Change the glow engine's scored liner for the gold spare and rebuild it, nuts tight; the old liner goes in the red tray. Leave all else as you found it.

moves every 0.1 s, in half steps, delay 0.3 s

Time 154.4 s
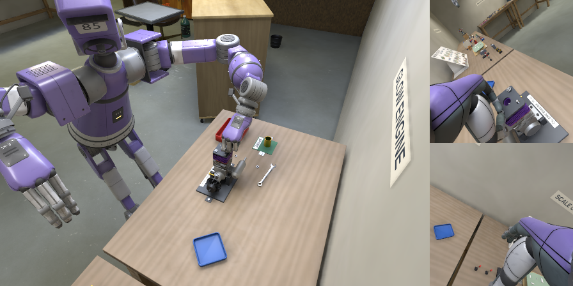C543 R419602324500600500579500438096t515488623i521606624m504606625r487607622e332576362 L510658415501600502541498591000t517464605i519444608m506456567r490460559e509601508

L498502502500420502500e499490506
L498502502500414502500m500499498r500499499
L498500502500408500500
L500500502500400498500
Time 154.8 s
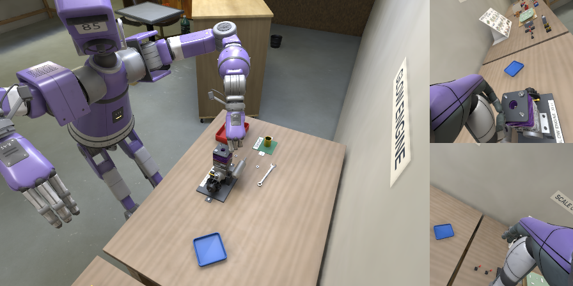C543 R419602324500600500579500438096t515488623i521606624m504606625r487607622e332576362 L510658415500600501482499598000t517464605i519444608m506456564r490459557e507595512

L500502500500388500500e507484418
L500500500500396500500
L500500500502416498500
L500500500502432498500
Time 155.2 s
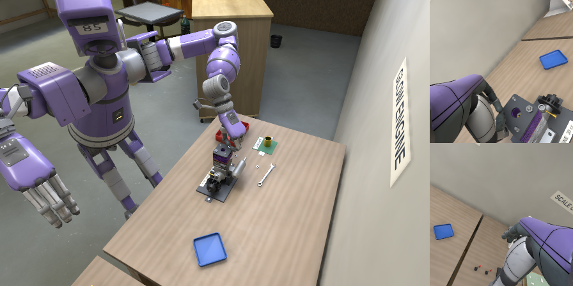C543 R419602324500600500579500438096t515488623i521606624m504606625r487607622e332576362 L510658416499600500424499565000t517464605i519444608m506455562r490458556e508594502

L500500500502434500500
L500502498502434502500e491498433
L500502498502436502500
L500502498502436500500e488498441
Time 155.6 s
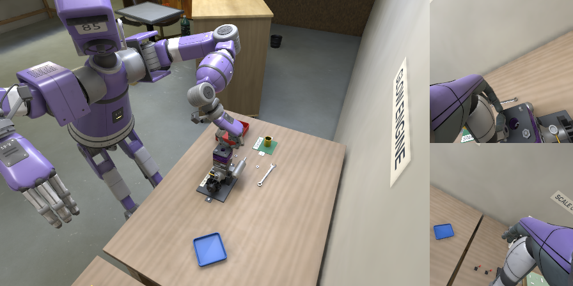C543 R419602324500600500579500438096t515488623i521606624m504606625r487607622e332576362 L510658416500600498400500505000t517464606i519445608m506455562r490458556e508593488

L500502498502438500500e482482440
L500502500502438502500e478474442
L500500500502434502500e476474445
Re498496502 L498502500502436502500e475476449
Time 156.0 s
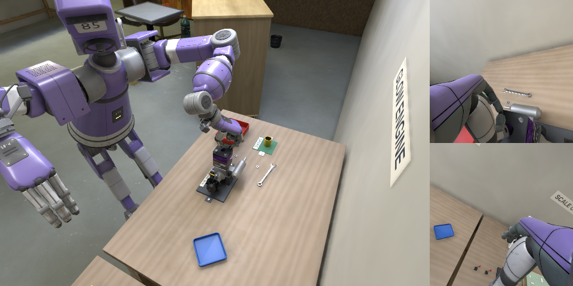C543 R419602324500600500579500438096t515488623i521606624m504606625r487607622e332576362 L510658416500600498406499466000t516465605i519445608m506455562r490458556e505591477

Re502506498 L500502498502436502500e477484453
L500502498502436502500e478490459
L500500498502436502500e481496462
L500502498502436502500e483502466
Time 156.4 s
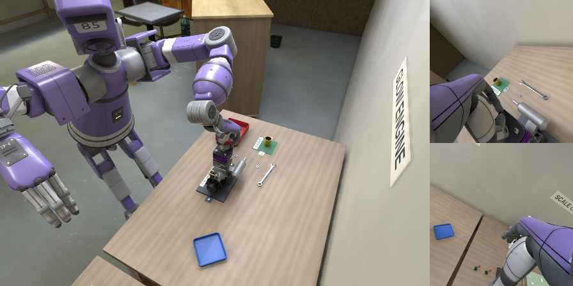C543 R419602324500600500579500438096t515488623i521606624m504606625r487607622e332576362 L509658416500600498431499428000t516464605i519445608m506455562r490458556e501586467

L498502498502436502500e479496464
L498502498500452502500e478484471
L500502500500476502500
hold
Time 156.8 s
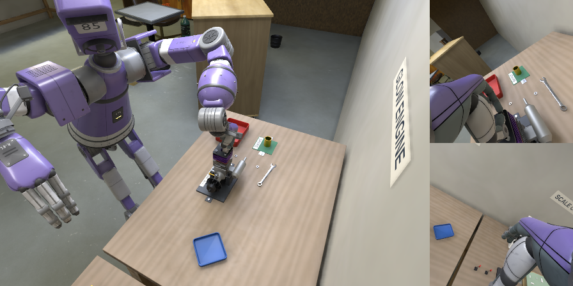C543 R419602324500600500579500438096t515488623i521606624m504606625r487607622e332576362 L509658416501600499470499405000t516464605i519445608m506455562r490458556e497585460

L500502500
L502500500500500500500
hold
hold
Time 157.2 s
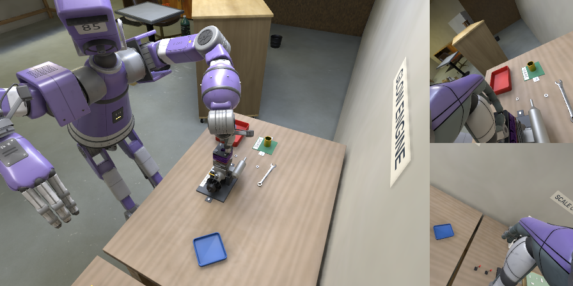C543 R419602324500600500579500438096t515488623i521606624m504606625r487607622e332576362 L509658416501600499486499401000t516464605i519445608m506455562r490458556e495583458

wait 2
L500502500t502496499i501504498
Lt500499500i500501500
L500502500503500504500t500501500i500499500
Lt500502500i500498500
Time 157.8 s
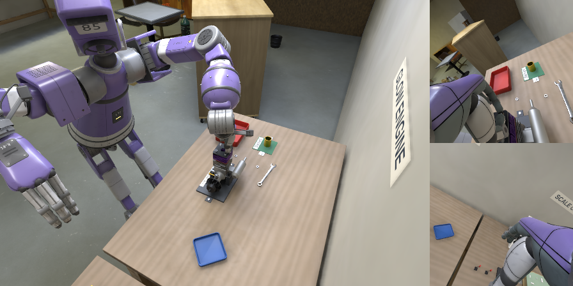C543 R419602324500600500579500438096t515488623i521606624m504606625r487607622e332576362 L509658416502600499486499401000t516464605i519445608m506455562r490458556e495583458

Lt501503500i500498499
Lt500503501i499497500
Lt500503500
Lt501500500i499497500m500501504r500501504
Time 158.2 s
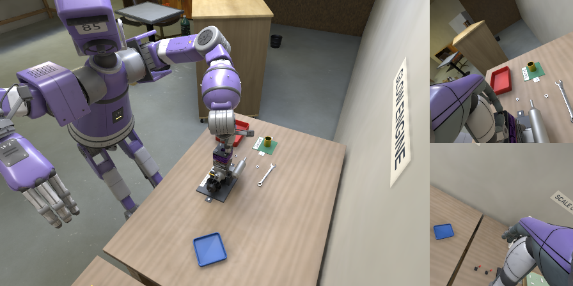C543 R419602324500600500579500438096t515488623i521606624m504606625r487607622e332576362 L509658416501600499486500401002t516466605i519443608m506455562r490458556e495584458

Lt501499500i500498500m500501506r500501505
Lm500500506r500501505
L500500500500504500500m500500506r500501505
L502498498500508500500m500500506r500501505
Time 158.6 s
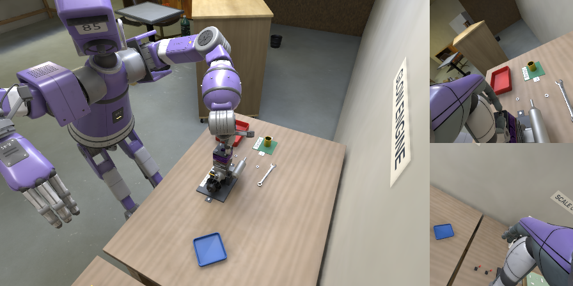C543 R419602324500600500579500438096t515488623i521606624m504606625r487607622e332576362 L509658416500600500486500401006t517468606i518440608m506456565r490459558e495584458

L504496497500510500500m500500502
Lm500500502
Lm500500502
Lm500500502
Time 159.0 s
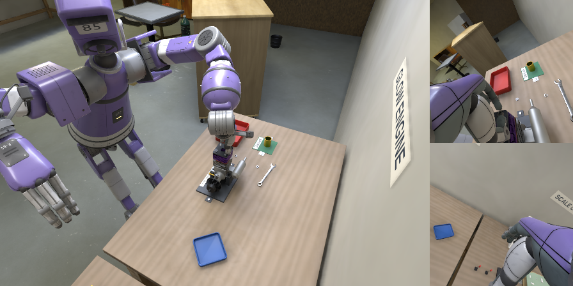C543 R419602324500600500579500438096t515488623i521606624m504606625r487607622e332576362 L509658416500600500483500402005t517467606i518439608m506456572r490460565e495583458

hold
L500500502t500496501i500505500
hold
L500500502i501506499
L500500502t501502500i501506500
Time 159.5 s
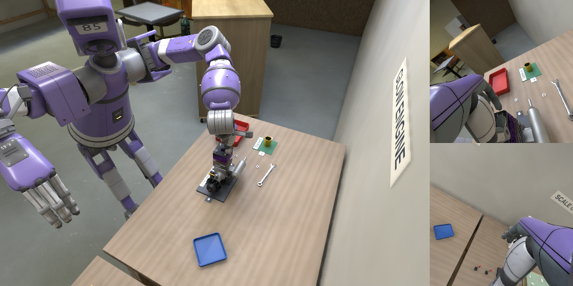C543 R419602324500600500579500438096t515488623i521606624m504606625r487607622e332576362 L509658415500600500481500402005t517467606i518439608m506456574r490460566e495583458

Lt500501499i500502499
Lt500498498i500503498m500500498r500500499
Lt500496498m500500497r500500497
L500498500t501496498m500500497
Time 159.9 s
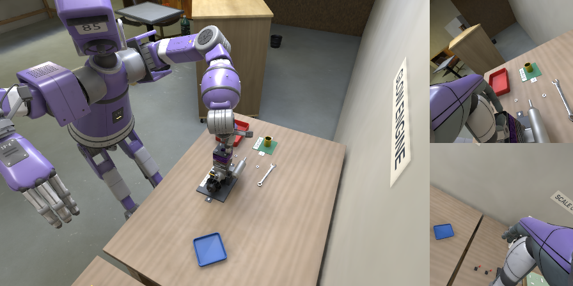C543 R419602324500600500579500438096t515488623i521606624m504606625r487607622e332576362 L509658416500600500481500402000t517466607i519445609m506456574r490460566e495583458

L500496500t501494497i501504498m500500497r500500497
L500490500t501493497i501505497m500500497r500500497
L500484500i501506497m500500497
L502474502500502500500t500495498i501504498m500500497r500500497
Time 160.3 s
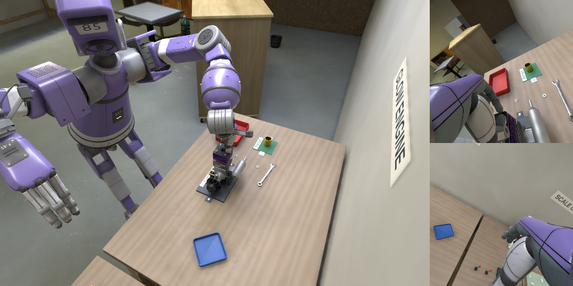C543 R419602324500600500579500438096t515488623i521606624m504606625r487607622e332576362 L510658416500600500481500402000t518466606i519445608m506456571r490460563e495583458

L507474505500510500500t500497499i501503499m500500497
L516484516500522502500r500499498
L528494528500536500500r500498500
L542498543500552500500e516474560
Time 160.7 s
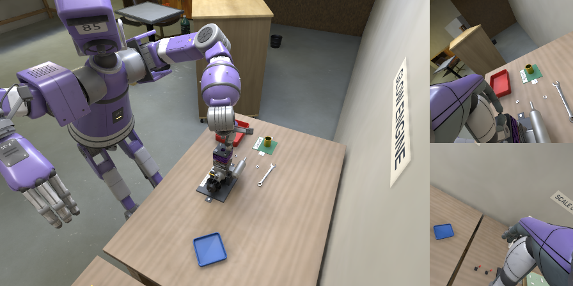C543 R419602324500600500579500438096t515488623i521606624m504606625r487607622e332576362 L510653416500600500478500402000t518465606i519445608m507456567r490460559e495580460

L552502554500568500500t500496498i500503498m500500501e521474580
L554508557500578500500i500504498e530492599
L552520554500584500500t500495497i500504497m500499499r500500499e540524616
L544532544500586500500t501494497i501505497m500499498r500499498e540550618
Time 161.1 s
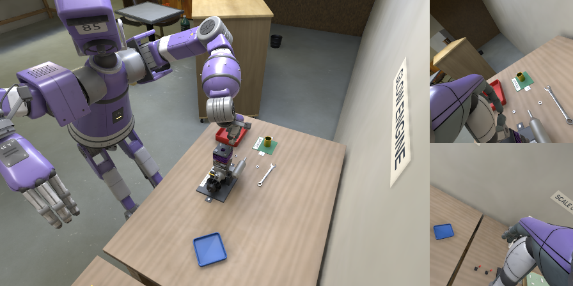C543 R419602324500600500579500438096t515488623i521606624m504606625r487607622e332576362 L517652423500600500451500413000t518465607i519445608m507456566r490458559e498576472

L535548536500584500500i501506497m500499498e531560613
L526566525500586500500t501493497m500500498r499499498e524576604
L516580516498586498500e515582597
Re500500500 L512596513498592498500i501506496m500500499e504580590
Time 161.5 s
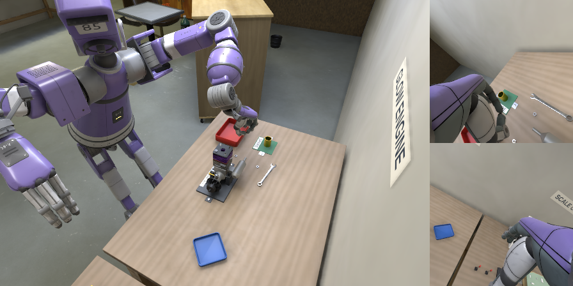C543 R419602324500600500579500438096t515488623i521606624m504606625r487607622e332576362 L527657433499600500410499457000t517465606i519445608m507455565r490457558e506584496

L509600509498592500500e495578585
L507592509500584500500e491562568
L507582509500572500500e490552548
L505568505498554500500e492542531
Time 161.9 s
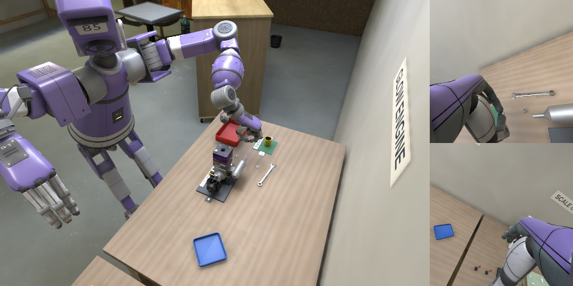C543 R419602324500600500579500438096t515488623i521606624m504606625r487607622e332576362 L530675437499600500402499520000t517465607i519445608m507455563r489457556e507601514

L504552501498534500500
L502546502498516500500
L502538500498506500500t501494497
L500532500t501496498i501504498
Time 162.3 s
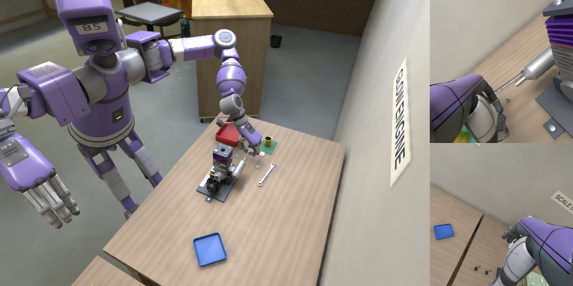C543 R419602324500600500579500438096t515488623i521606624m504606625r487607622e332576362 L531690438500600501422499562000t517465607i519445608m507455563r489457556e506609521

L500522500t501497498i501503498m500500501r501501501
L500510500m500500502r501501502
Lt500497498m500501503
Lt500496499
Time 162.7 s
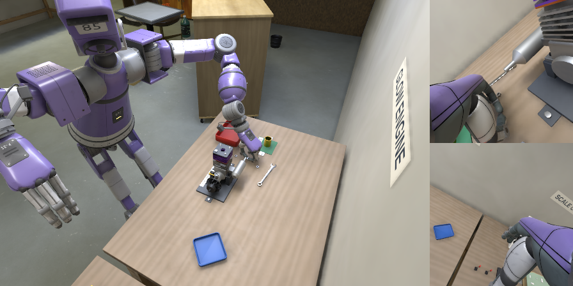C543 R419602324500600500579500438096t515488623i521606624m504606625r487607622e332576362 L531698438500600500425500566000t518465607i519445608m507455563r489457556e506613520

Lm500500501
Lt500498499i500502499
Lt500500499i500501500m500500499
Lt500501500i500499500
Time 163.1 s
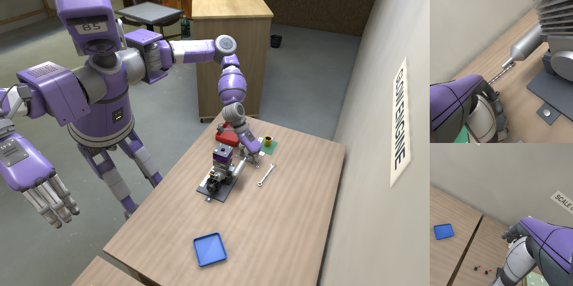C543 R419602324500600500579500438096t515488623i521606624m504606625r487607622e332576362 L531699438500600500425500566000t518465606i519445608m507456566r490458558e506613520

Lt500502500i500498500
Lt500503501i500497500
Lt500505500i499493500m500500502r500501502
Lt500502500m500500505r500502505
Lm500500506r500501505
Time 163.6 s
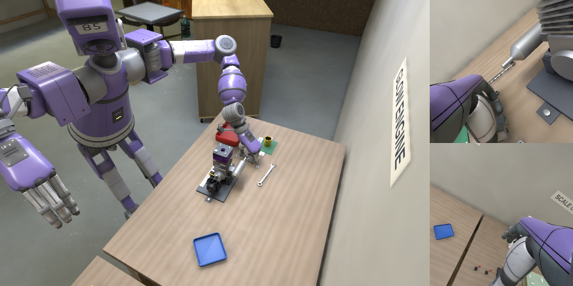C543 R419602324500600500579500438096t515488623i521606624m504606625r487607622e332576362 L531699438500600500425500566002t518467606i519443608m507456565r490458558e506613520

L500492500m500500506r500501505
L500480500
L500470498500506500500
L498466498500516500500m500500501r500500501
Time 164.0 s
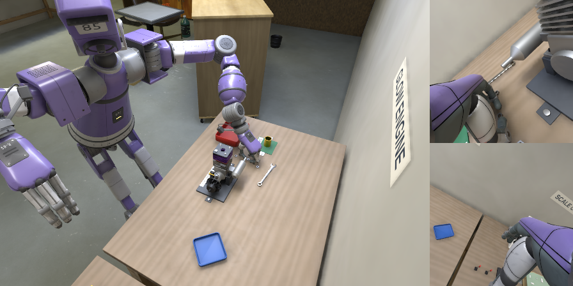C543 R419602324500600500579500438096t515488623i521606624m504606625r487607622e332576362 L531699438500600500425500566008t518470606i518437608m507456571r490459563e506613520

L498460498500532500500
L496456499502550500500e491482523
L495452497502560500500e491484523
L495450495500564500500
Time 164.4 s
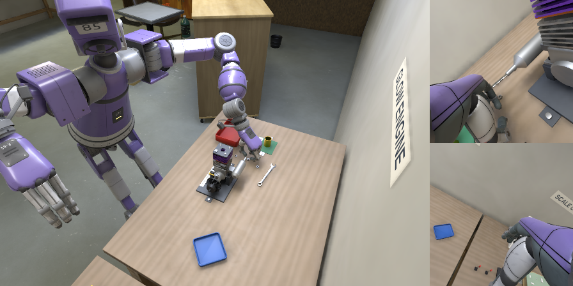C543 R419602324500600500579500438096t515488623i521606624m504606625r487607622e332576362 L531692438500600500431500572008t518469606i518437608m507456573r490460566e505609523

L495452495500564500500
L495450493500566500500e500504500
L493444493500574502500e502528498
L489440495500582502500e508530483
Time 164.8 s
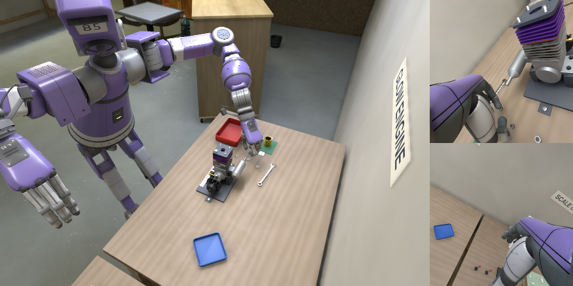C543 R419602324500600500579500438096t515488623i521606624m504606625r487607622e332576362 L530682437500600501466499594008t518469606i518437608m507456574r490460566e504605526

L487434494500590502500e515510460
L486430490500598500500e520496439
L482432484500602500500e525488414
L475442481500606502500e523486398
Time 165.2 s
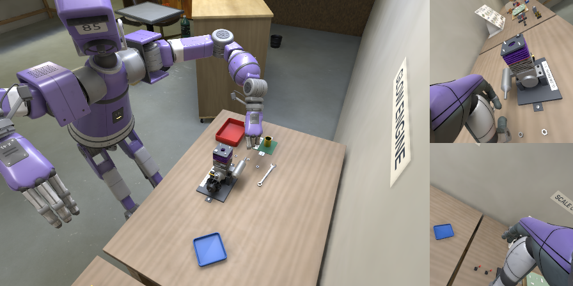C543 R419602324500600500579500438096t515488623i521606624m504606625r487607622e332576362 L529670436500600501520499598008t518469606i518437608m507456574r490460566e506609523

L468454474502604500500e517484389
L457468467502604500500e509486386
L448482461502604500500e499484387
L441492453502606500500e490484382
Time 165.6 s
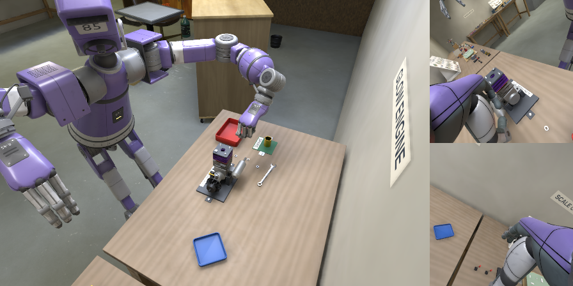C543 R419602324500600500579500438096t515488623i521606624m504606625r487607622e332576362 L524656432500600499586500550008t518469606i518437608m507456574r490460566e510606504

L437500452502604498500e483488389
L435500450502604498500e475484392
L439502454502598500500e466466402
L446500457500590500500e464462414
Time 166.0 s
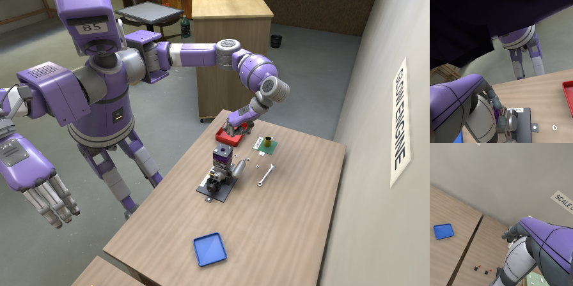C543 R419602324500600500579500438096t515488623i521606624m504606625r487607622e332576362 L513653424500600499599500486008t518469606i518437608m507456574r490460566e508603480

L455500466500574500500e465462436
L464502473500560500500e471476453
L477508481500540500500e482492468
L489522491500520500500
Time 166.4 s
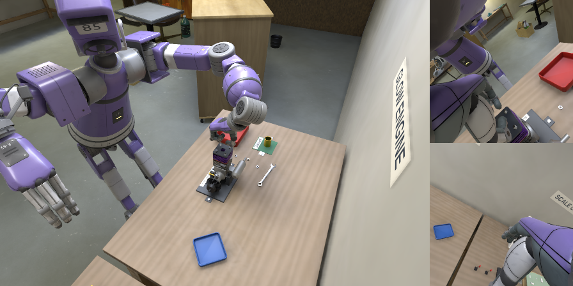C543 R419602324500600500579500438096t515488623i521606624m504606625r487607622e332576362 L501653415500600500568500426008t518469606i518437608m507456574r490460566e501597462

L495526497
L498522500
L500516500500500500500
hold
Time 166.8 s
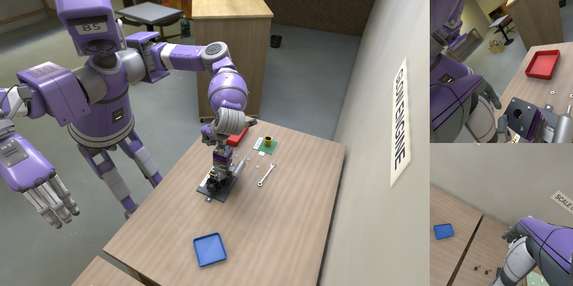C543 R419602324500600500579500438096t515488623i521606624m504606625r487607622e332576362 L497656411500600500547500412008t518469606i518437608m507456574r490460566e499597458

hold
Li500501500
Lt500495500i500505500
L498502502500498500500
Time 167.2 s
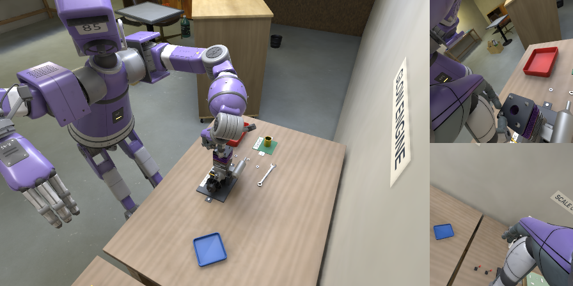C543 R419602324500600500579500438096t515488623i521606624m504606625r487607622e332576362 L497659411500600500547500412008t518469606i518437608m507456574r490460566e499598458

L498502502500496500500i501505500
Li501505500
L500500500500498500500t500503500i501505500
L500500500500496500500i500503500
L502502500500484500500t500499499i500503498
